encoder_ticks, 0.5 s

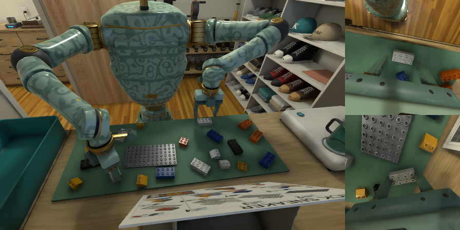R joints 102 22 -110 75 -107 86 -94, 575 -138 886, 0 0 -100, 87 50 1, 62. L joints 118 57 -125 135 107 -82 97, 356 235 902, 0 0 -100, 4 100 0, 78. Torso joints 292. Base. Camera 880 21 1366, -75 9 -65, 12 99 0
3209,2301,800,2896,827,3027,979,62,3386,2693,627,3581,3268,1117,3154,78,292,0,0,2048

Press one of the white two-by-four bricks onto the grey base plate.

3217,2266,830,3002,787,3055,1342,52,3386,2693,627,3581,3268,1117,3154,78,292,0,0,2048
